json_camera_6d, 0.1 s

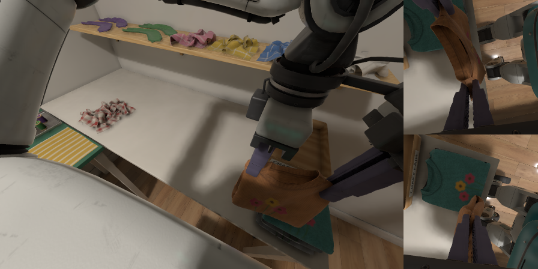R 239 105 252, -12 68 72, -35 65 -67, 7. L 111 69 284, -2 71 70, -50 60 -62, 7. Base. Head 24 49. Camera 1279, 0 -65 -76
{"right": {"position": [0.239, 0.105, 0.252], "rotation": [0.929, 0.331, -0.166, -0.351, 0.650, -0.674], "gripper": 0.007}, "left": {"position": [0.111, 0.069, 0.284], "rotation": [0.865, 0.360, -0.349, -0.501, 0.600, -0.624], "gripper": 0.007}, "base": [0.000, 0.000, 0.000], "head": [0.418, 0.860]}

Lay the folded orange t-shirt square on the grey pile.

{"right": {"position": [0.256, 0.114, 0.246], "rotation": [0.934, 0.316, -0.164, -0.341, 0.658, -0.671], "gripper": 0.004}, "left": {"position": [0.126, 0.078, 0.278], "rotation": [0.865, 0.357, -0.351, -0.501, 0.600, -0.623], "gripper": 0.005}, "base": [0.000, 0.000, 0.000], "head": [0.418, 0.860]}
